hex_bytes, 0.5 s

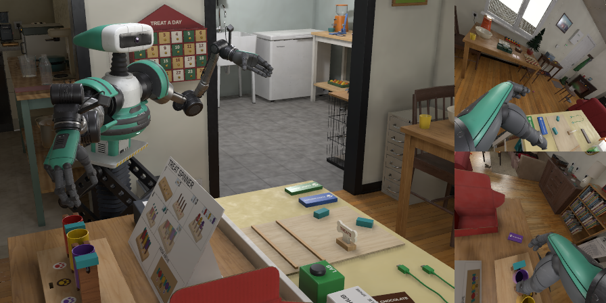R -330 459 1088, 27 96 10, -27 17 -95, 79, tips 15 0 125, 24 94 126, 6 94 125, -10 40 66, -21 39 59. L 117 369 2103, 29 38 -88, -93 -12 -36, 96, tips 15 12 123, 21 -106 124, 4 -106 125, -13 -107 122, -28 -104 102. Base. Camera 1592, 0 32 95, 100 1 0

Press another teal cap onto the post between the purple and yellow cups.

8127EA7FD8008008002E98008008008008008008008008008008008008008008007F17E37F78008008000008008008008008008008008008008008008008008008009E99CC7F3
